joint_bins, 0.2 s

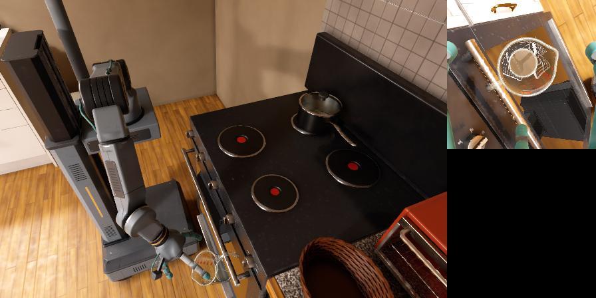R joints 92 64 85 53 35 89, 154 -626 818, 44 -26 -86, -33 84 -42, 142, tips 0 -82 146, 71 41 146, -71 41 146. Torso joints 577. Camera 113 -1005 1656, 26 67 -69, 93 -36 0

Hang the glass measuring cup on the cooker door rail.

129 127 129 127 129 128 255 128 128 128 128 128 128 128 128 128 128
